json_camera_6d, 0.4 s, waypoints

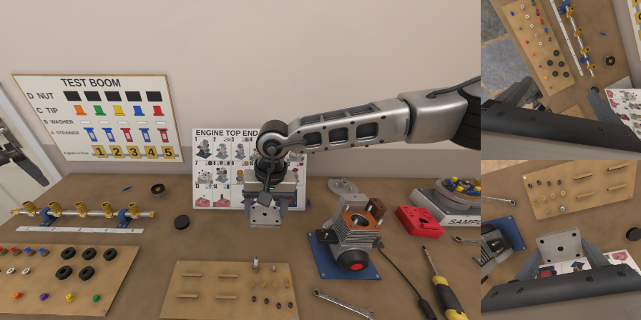R 62 134 464, -1 83 56, -100 -1 1, 76. L -414 67 309, -15 66 74, 63 -51 58, 110. Base. Camera 539, 0 -83 -55
{"right": {"position": [0.062, 0.134, 0.464], "rotation": [-0.014, 0.558, -0.830, -1.000, -0.014, 0.007], "gripper": 0.076}, "left": {"position": [-0.414, 0.067, 0.309], "rotation": [-0.759, -0.556, 0.339, 0.634, -0.511, 0.581], "gripper": 0.110}, "base": [0.000, 0.000, 0.000]}

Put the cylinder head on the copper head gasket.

{"right": {"position": [0.214, 0.087, 0.421], "rotation": [-0.023, 0.557, -0.830, -1.000, -0.012, 0.020], "gripper": 0.064}, "left": {"position": [-0.415, 0.067, 0.309], "rotation": [-0.759, -0.557, 0.338, 0.634, -0.511, 0.581], "gripper": 0.110}, "base": [0.000, 0.000, 0.000]}
